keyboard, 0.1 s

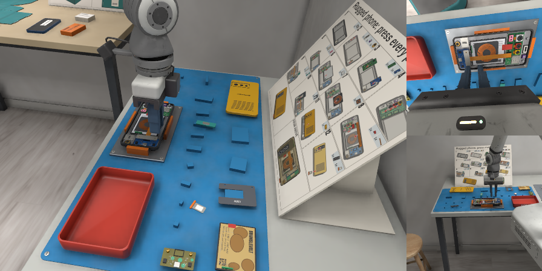R -77 354 460, -1 100 -1, 14 1 99, 15. Camera 407, 3 64 77, 100 -5 0

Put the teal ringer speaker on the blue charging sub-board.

> d20 w12 e1 z7
